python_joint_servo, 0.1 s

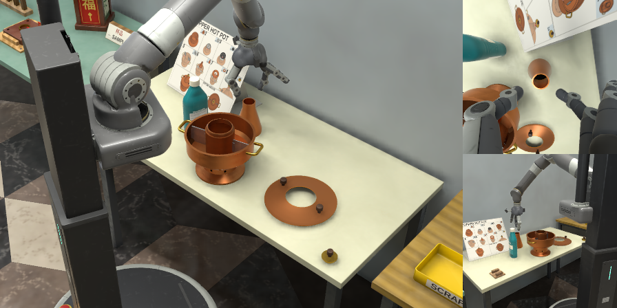R joints -17 58 24 87 -44 47 43, 575 346 186, 2 1 -100, 100 2 2, 64, tips 0 -45 176, 30 123 159, 0 42 178, -30 125 157. Torso joints 852. Base. Camera -274 -1460 1546, 31 71 -64, 92 -40 0
arm.servo_j([-0.305, 1.018, 0.414, 1.515, -0.776, 0.817, 0.742])
arm.gripper.move(0.064)
arm.move_thumb(0.000, -0.045, 0.176)
arm.move_index(0.030, 0.123, 0.159)
arm.move_middle(0.000, 0.042, 0.178)
arm.move_ring(-0.030, 0.125, 0.157)
torso.move(0.852)
base.move(0.000, 0.000, 0.000)

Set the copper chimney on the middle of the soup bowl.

arm.servo_j([-0.332, 1.061, 0.392, 1.477, -0.781, 0.806, 0.768])
arm.move_index(0.030, 0.125, 0.156)
arm.move_ring(-0.030, 0.124, 0.157)
